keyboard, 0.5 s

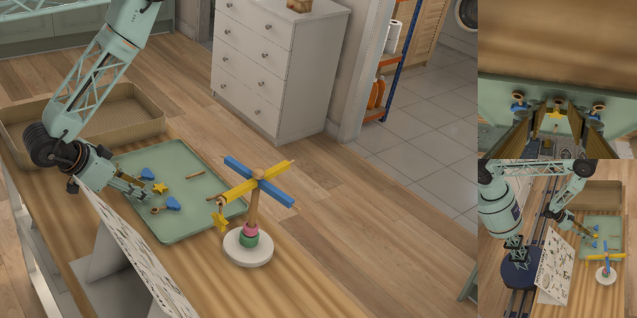R -207 913 1088, 57 71 42, -58 0 81, 42. Camera 946, 5 58 81, 100 -9 0

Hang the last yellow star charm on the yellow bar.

> x27
